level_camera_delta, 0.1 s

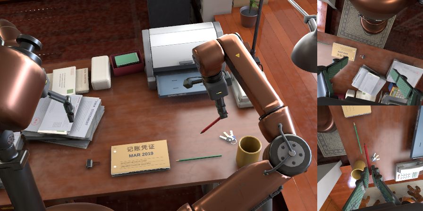R 160 864 772, 23 97 5, -19 -1 98, 11. L -375 710 622, 0 100 0, -100 0 -9, 138. Camera 1810, -5 73 69, 100 7 0

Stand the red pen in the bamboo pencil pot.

R555472478504486481489 L500500500500500500500
